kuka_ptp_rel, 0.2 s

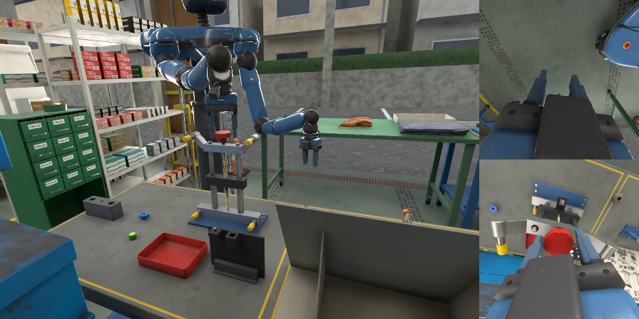R joints -10 73 33 0 -106 -155, 741 -94 1054, 0 0 -100, 26 97 0, 60. L joints 25 12 98 0 -108 -88, 471 397 801, 3 2 -100, -89 -46 -3, 44. Torso joints 633. Base. Camera 1529 -276 1231, -91 27 -31, 29 95 -4

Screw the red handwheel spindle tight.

R: PTP_REL {A1 -0.03, A2 0.13, A3 -0.36, A4 0.10, A5 0.15, A6 0.16}
R: GRIP(25.5)
L: PTP_REL {A1 0.06, A2 0.04, A3 -0.13, A4 0.03, A5 0.06, A6 -0.05}
SET_base({forward 0.0, left -0.1, turn_left -0.05})
